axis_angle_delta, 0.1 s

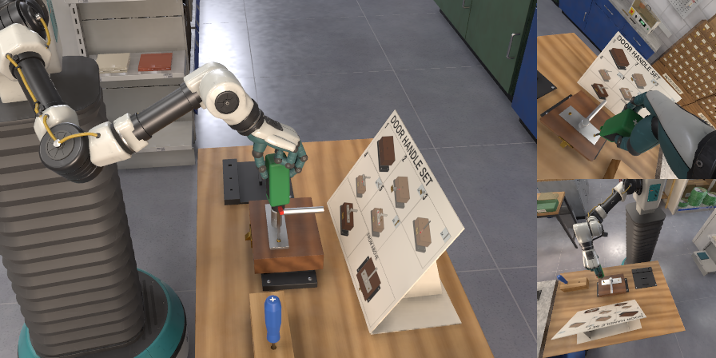R 489 -530 269, 0 -2 -100, 100 1 0, 36, tips 15 20 124, 24 71 125, 7 71 125, -10 42 56, -22 42 51. Base. Camera 240 -1517 1010, 18 78 -60, 97 -24 -1

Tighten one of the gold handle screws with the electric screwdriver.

position: -0.1 0.0 -0.6; rotation: 0.42 0.91 -0.03 0.4; gripper: 2.2; thumb: 0.2 2.9 -0.8; index: -0.1 -1.5 -0.4; middle: -0.1 -1.5 -0.5; ring: 0.0 0.0 0.0; little: 0.1 -0.1 0.1
base: 0.0 0.0 0.0
